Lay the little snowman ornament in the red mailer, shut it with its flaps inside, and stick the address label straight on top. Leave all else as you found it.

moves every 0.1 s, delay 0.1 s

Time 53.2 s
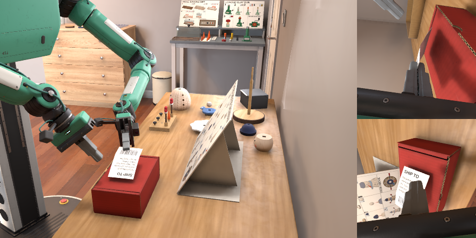C522 R446618460559580506420560494000e347519420 L461622482517519403504598520000e459585624

hold
hold
R507502504 L499506503
R516507508 L499514505
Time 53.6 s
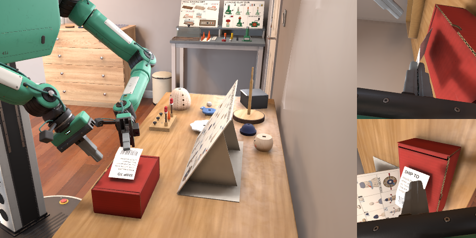C522 R446618460559580506420560494000e347519420 L461623482517519403504598520000e458585625

R525512512 L500517505
R530515514500501500500 L501515504
R528519512 L500511503
R521523510 L500508503
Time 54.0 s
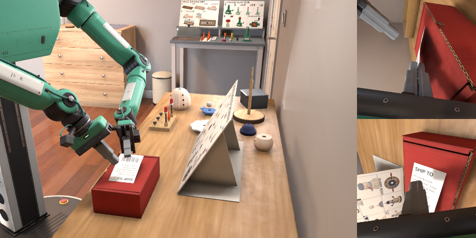C522 R458624465559580505420559494000e357523424 L461630484517519403504598520000e452592627

R511525506 L499504502
R503525502
R499520500
R499513500
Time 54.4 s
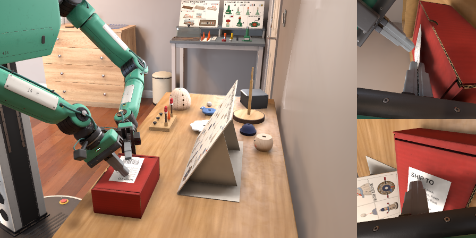C522 R462635467559580505420559494000e364532429 L462632485517519403504598520000e449594627

R499507500
R499507500 L499499501500501500511
R499507500
hold
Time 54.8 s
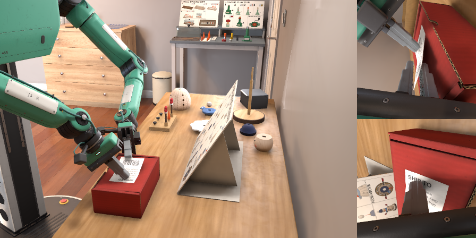C522 R462637467560580505421560494000e364536429 L461632485517519403504598520011e449595627

hold
hold
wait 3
L500499499
hold
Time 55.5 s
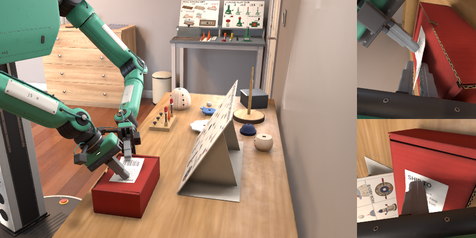C522 R462637467560580505421560494000e364536429 L461632485516519403504598520011e448595627

hold
hold
L500496502
L500493503
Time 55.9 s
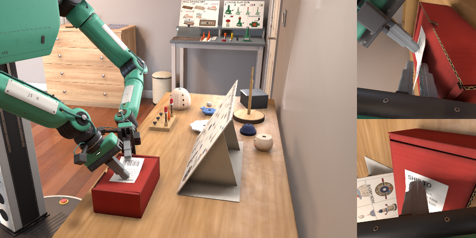C522 R462637467560580505421560494000e364536429 L461632484516519403504598520011e449595627

L499489506
L498486511501500500540
L498484521503500501540
L498482530506500501540
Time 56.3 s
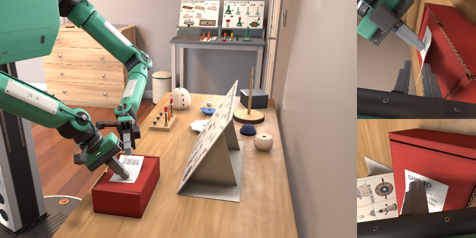C522 R462637467560580505421560494000e364536429 L461627488517520403504598521030e454589630

R498502500 L500483536512500502529
R498497500 L502486539517500503500e540434513
R499494504 L504486541519500503500e531436514
R502491517 L502483545521500503500e525433515
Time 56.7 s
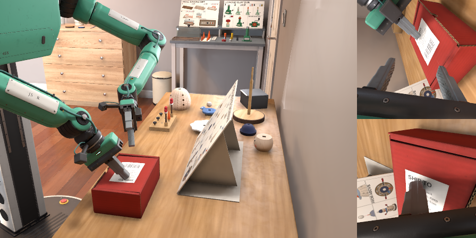C522 R462636467559580505420560494000e364535429 L462620504516539409500592539070e469567637

R503492527 L501482545522501503500e518437514
R502499523 L501486539518501503500e511450511
R502505513 L500490527513500503500e508461504
R500508505 L500495512507500501500e505478498
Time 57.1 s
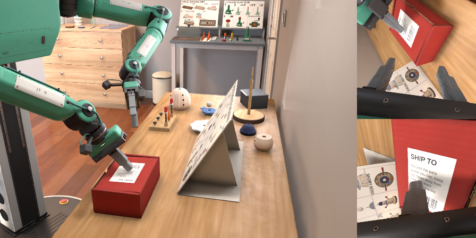C522 R464635476559580505420560494000e367536431 L462614522514563423497578563070e477542645

R499508501 Le502493497
R498505500
R498503500
R498498500
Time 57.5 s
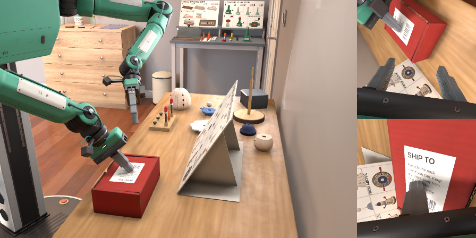C522 R464637477560580505420560494000e367538432 L462613524514566426497575566070e478536645

R499494504
R502492517
R504493526
R503499522e512503509
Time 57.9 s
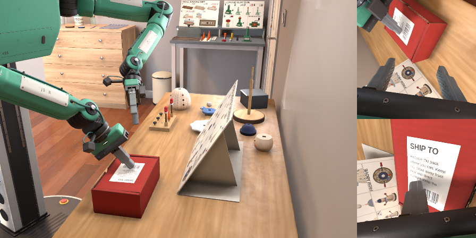C522 R465635482559580505420560494000e369538432 L463613523513566426497575566070e478536645

R501504513
R500507506
R499507501
R498505500
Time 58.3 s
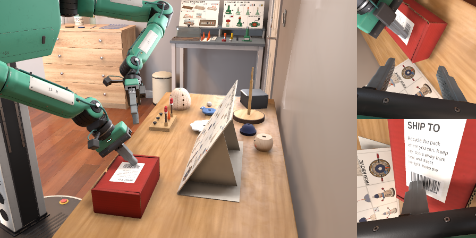C522 R466637487559580505420560494000e372540435 L463613524513566426497575566070e478536645

R498504499
hold
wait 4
L498499499
hold
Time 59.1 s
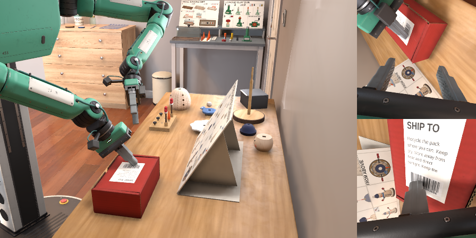C522 R466637487560580505420560494000e372541435 L463613524514566426497575566070e478537645

hold
R498500499
R498494499
R496485498
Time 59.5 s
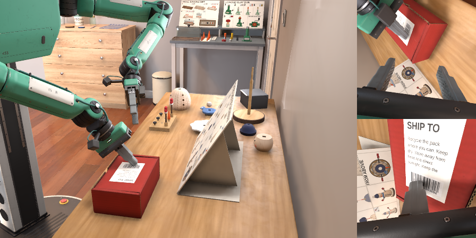C522 R466636487560580505420560494000e372540435 L462613523513566426497575566070e478537645

R491477495500500500540
R479473487500500500540
R467471479500500500540
R461472474500500500540e463473476
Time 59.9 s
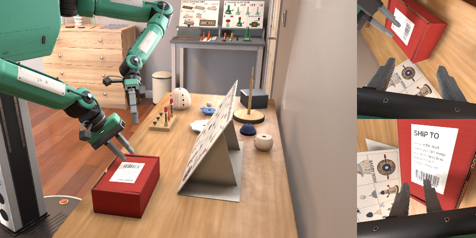C522 R460627482559580505420560494034e367534431 L462613523513566426497575566070e478537645

R461473474500499500528
R463475476
R465477477
R472481482
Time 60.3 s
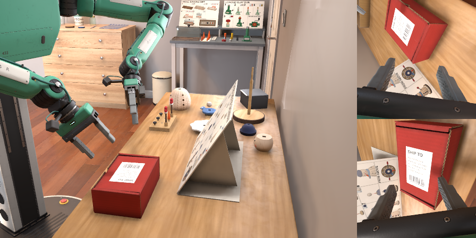C522 R444615471560580505420560494069e349523421 L462613523513566426497575566070e478537645

R479486487
R489493493
hold
hold
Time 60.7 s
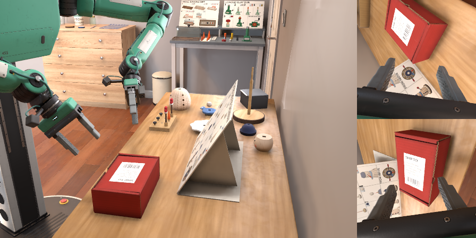C522 R437610466560580505420560494069e338518417 L462613523514566426497575566070e478537645

hold
R499499501 L499499501
hold
R499498501
hold
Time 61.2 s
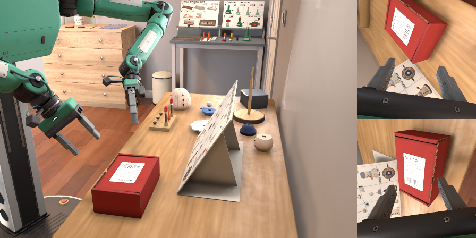C522 R437610466559580505420560493069e338518417 L462613523513566426497575566070e478537645

R499499501
hold
hold
hold
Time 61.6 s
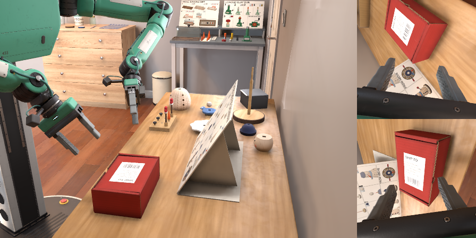C522 R437610466559580505420560493069e338517417 L462613523513566426497575566070e478537645

hold
hold
hold
hold
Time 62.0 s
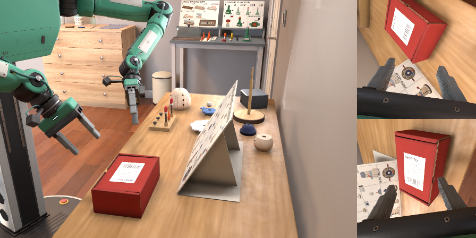C522 R437610466559580505420560493069e338518417 L462613523513566426497575566070e478537645

done
